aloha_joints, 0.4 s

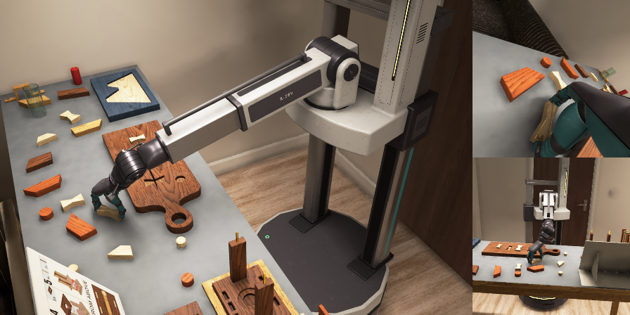R joints 11 79 207 -34 -61 67, 769 -219 23, -1 0 -100, 41 -91 0, 74, tips 15 1 122, 24 89 123, 6 90 123, -8 30 72, -16 30 63. Torso joints 699. Base. Camera 1115 834 1018, -50 -61 -61, -77 64 -2
[0.186, 1.372, 0.207, -0.599, -1.058, 1.177, 0.79, 0.015, 0.001, 0.122, 0.024, 0.089, 0.123, 0.006, 0.090, 0.123, -0.008, 0.030, 0.072, -0.016, 0.030, 0.063, 0.699, 0.000, 0.000, 0.000]

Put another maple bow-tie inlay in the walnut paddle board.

[0.208, 1.415, 0.189, -0.568, -1.058, 1.088, 0.63, 0.016, 0.018, 0.122, 0.023, 0.076, 0.124, 0.006, 0.086, 0.123, -0.008, 0.028, 0.066, -0.016, 0.030, 0.059, 0.699, 0.000, 0.000, 0.000]
